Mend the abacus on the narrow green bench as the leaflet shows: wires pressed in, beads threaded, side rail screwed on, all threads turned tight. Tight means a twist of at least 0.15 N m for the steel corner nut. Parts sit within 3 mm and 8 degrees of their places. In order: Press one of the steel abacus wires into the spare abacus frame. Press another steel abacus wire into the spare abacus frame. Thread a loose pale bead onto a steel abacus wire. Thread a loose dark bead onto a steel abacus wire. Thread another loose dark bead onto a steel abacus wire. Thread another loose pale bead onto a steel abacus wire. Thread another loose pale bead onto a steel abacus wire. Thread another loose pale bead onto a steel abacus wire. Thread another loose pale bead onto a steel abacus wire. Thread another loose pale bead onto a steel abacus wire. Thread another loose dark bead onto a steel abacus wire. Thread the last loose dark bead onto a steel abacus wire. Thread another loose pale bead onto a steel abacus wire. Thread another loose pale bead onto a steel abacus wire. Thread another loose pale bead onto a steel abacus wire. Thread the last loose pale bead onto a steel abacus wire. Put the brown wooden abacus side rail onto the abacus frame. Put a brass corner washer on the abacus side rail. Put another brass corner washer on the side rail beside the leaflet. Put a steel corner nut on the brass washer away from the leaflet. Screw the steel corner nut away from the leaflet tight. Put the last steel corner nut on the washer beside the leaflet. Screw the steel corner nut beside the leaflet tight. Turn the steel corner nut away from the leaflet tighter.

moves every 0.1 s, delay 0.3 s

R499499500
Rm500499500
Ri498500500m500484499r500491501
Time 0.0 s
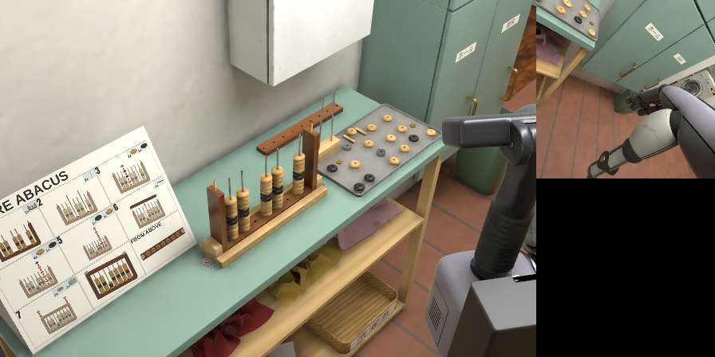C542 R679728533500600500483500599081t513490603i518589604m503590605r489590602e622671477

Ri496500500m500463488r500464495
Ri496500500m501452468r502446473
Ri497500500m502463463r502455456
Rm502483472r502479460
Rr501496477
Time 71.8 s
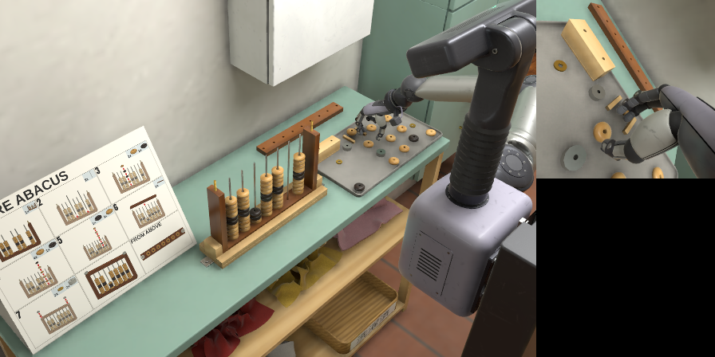C542 R573761592500600500419500559036t513515604i520564606m505563605r492534555e644692533

R499507499
R498514499
R498518499
R498517499
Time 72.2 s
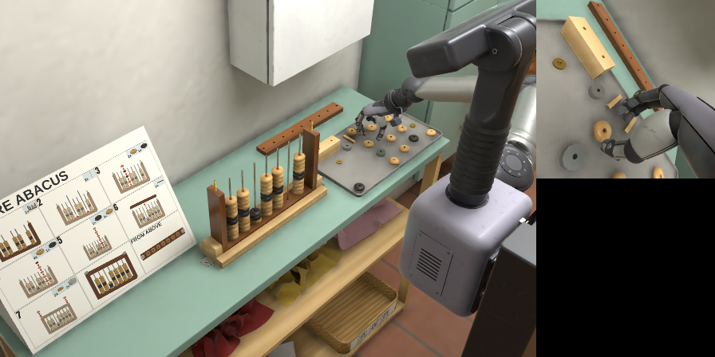C542 R572762592500600500419500559036t513515604i520564606m505563605r492534555e644692533

R499512499
R500506499
R500502499
hold
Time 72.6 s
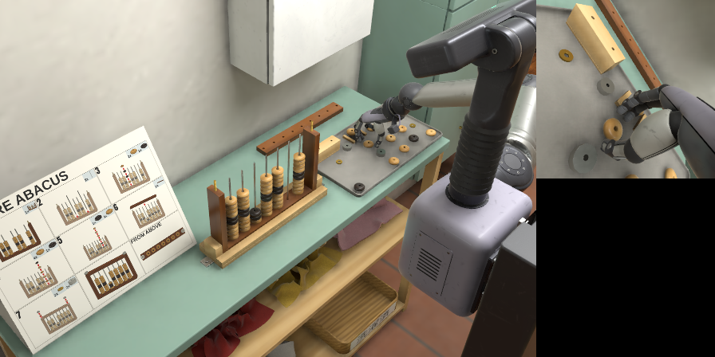C542 R572768592500600500419500559036t513515604i520564606m505563605r492534555e642692535

Rt500504500i500494500m500496500
Rt500505500m500495500
Rt500505500i500493499m500495500
Rt500504500i499495499m500495500
Rt500501500m500499500
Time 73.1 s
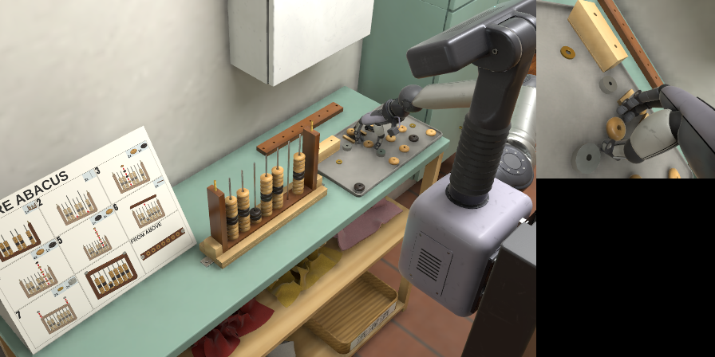C542 R572769592500600500419500559033t513517605i520562606m505562605r492534555e641692535

Rt500505499i499497500m500498499r500500499
R499499499t500505499i500497500r500500497
R499495499t500506499
R499489499t500504499i500497499m500498500
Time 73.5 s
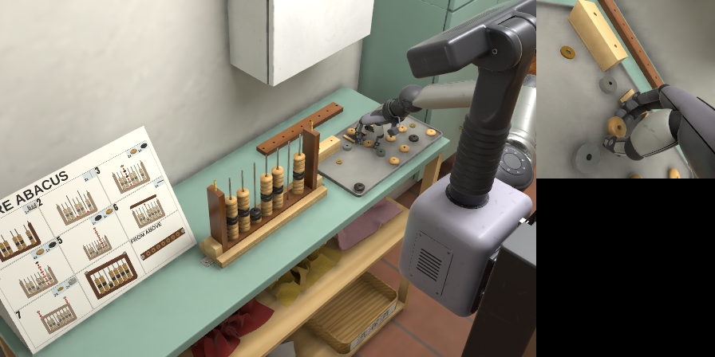C542 R572769592500600500419500559024t513520605i520557605m505557605r492534555e641692535

R499478498r500501498
R498470495
R495464488
R491463479500501500500i500498500
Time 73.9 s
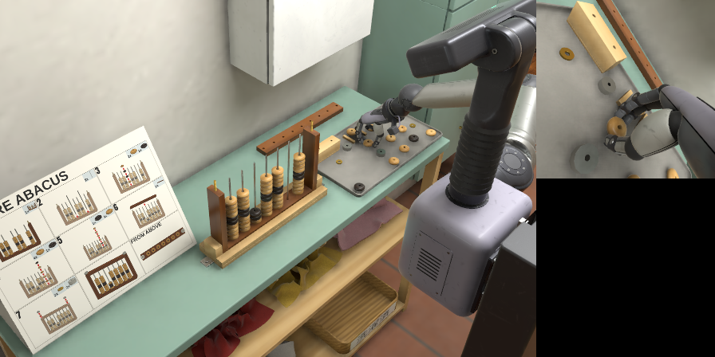C542 R572766592500600500419500559022t513522604i520555605m505557605r492534552e643692534

R486461470
R483460462500502500500
R481459458500502499500
R480459456500503499500t501504499i499497499m500497499
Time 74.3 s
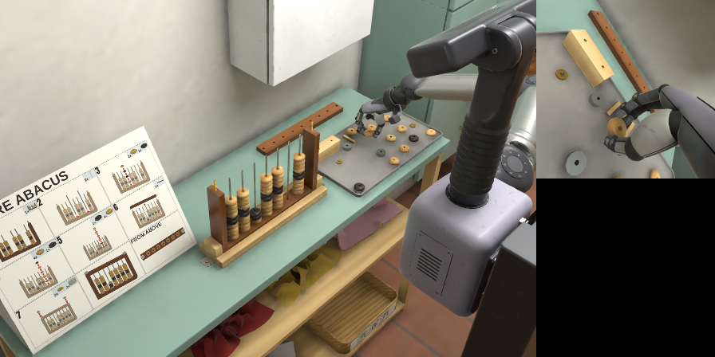C542 R570755587500600500420500559022t513522604i520555605m505557605r492535551e648691531

R480458456t501505499
R480458455499502500500r500500499
R480458455499502500500
R480459455499503500500e491488505
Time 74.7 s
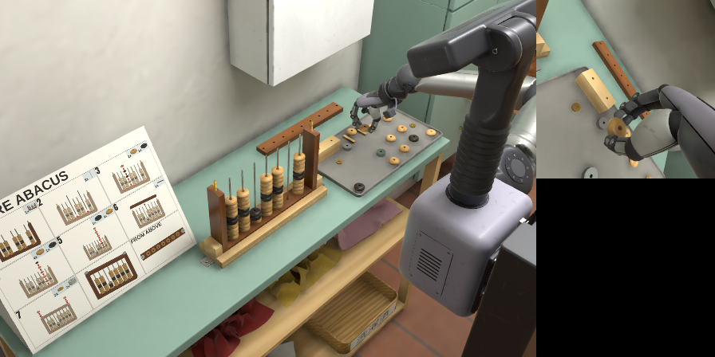C542 R563740573500600501421500562021t513521604i520555605m505556605r492535551e650691529

R478460455500503500500e486484507
R476462455e480478508
R470466456500502500500e473468509
R464472457500502500500
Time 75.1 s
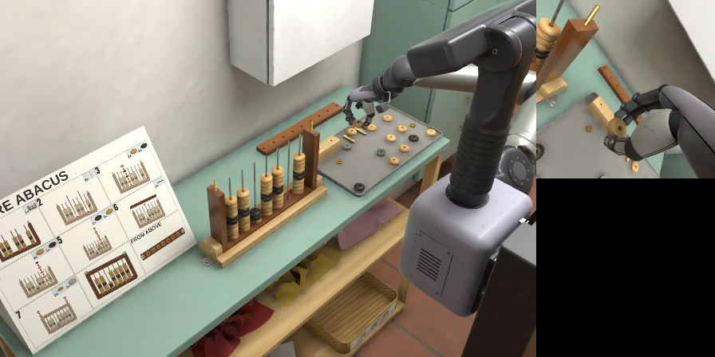C542 R556725557500600500423500564021t513521604i520555605m505556605r492535550e648686531

R457480459500502500500
R451489462500502500500
R447496465500502500500
R445501468499503500500e436473500
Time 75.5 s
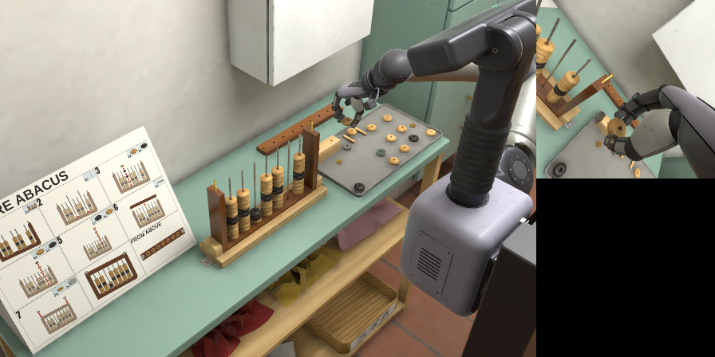C542 R545714542500600500425500567021t513521604i520555605m505556605r492535550e636673534

R444504469e435479496
R444505470500502501500e435485492
R444505470500502501500e436488488
R446505470500502501500e438492484
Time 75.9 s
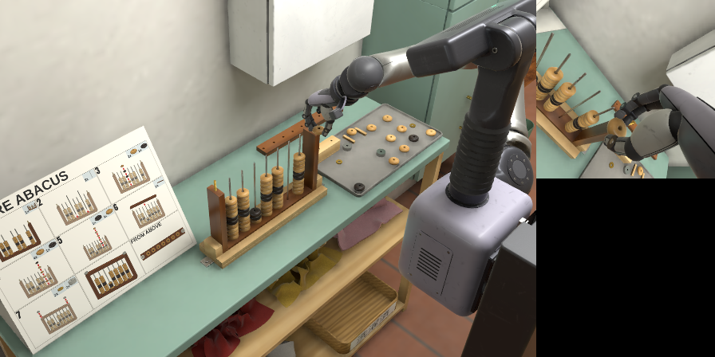C542 R526713530501600500428501569021t513521604i520555605m505556605r492535550e613662534

R451504473500502501500e446496483
R459503478e455499484
R471502484e468501487
R481501489500501500500e480501491
